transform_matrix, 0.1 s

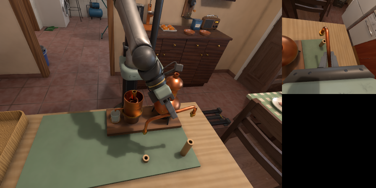R 668 17 1051, 46 47 -75, 88 -15 45, 11. Camera 960 -204 1429, -72 22 -66, 20 97 11
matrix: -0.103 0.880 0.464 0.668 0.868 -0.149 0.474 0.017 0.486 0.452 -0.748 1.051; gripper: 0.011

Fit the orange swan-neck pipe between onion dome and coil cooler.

matrix: -0.105 0.882 0.460 0.630 0.867 -0.146 0.477 0.012 0.488 0.449 -0.749 1.088; gripper: 0.000
